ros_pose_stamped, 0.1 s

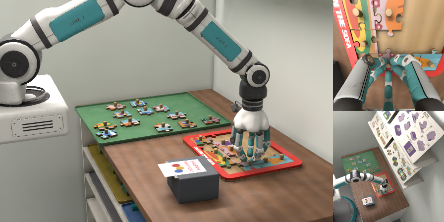R 683 -117 805, 0 0 -100, 60 -80 0, 24, tips 0 -20 146, 19 -6 146, 12 16 146, -12 17 146, -19 -6 146. Base. Camera -10 -1254 1423, 33 88 -34, 93 -36 0
pose: {position: {x: 0.6830, y: -0.1174, z: 0.8051}, orientation: {x: 0.949, y: 0.314, z: -0.001, w: 0.001}}
gripper: {position: 0.0242}
thumb: {thumb_x: 0.0000, thumb_y: -0.0195, thumb_z: 0.1464}
index: {index_x: 0.0191, index_y: -0.0060, index_z: 0.1464}
middle: {middle_x: 0.0123, middle_y: 0.0160, middle_z: 0.1465}
ring: {ring_x: -0.0121, ring_y: 0.0166, ring_z: 0.1465}
little: {little_x: -0.0191, little_y: -0.0062, little_z: 0.1460}
base: {forward: 0.0000, left: 0.0000, turn_left: 0.000}

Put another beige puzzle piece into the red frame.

pose: {position: {x: 0.6800, y: -0.0877, z: 0.8226}, orientation: {x: 0.927, y: 0.375, z: -0.002, w: 0.001}}
gripper: {position: 0.0235}
thumb: {thumb_x: 0.0000, thumb_y: -0.0198, thumb_z: 0.1464}
index: {index_x: 0.0189, index_y: -0.0058, index_z: 0.1468}
middle: {middle_x: 0.0119, middle_y: 0.0160, middle_z: 0.1468}
ring: {ring_x: -0.0120, ring_y: 0.0163, ring_z: 0.1469}
little: {little_x: -0.0192, little_y: -0.0060, little_z: 0.1466}
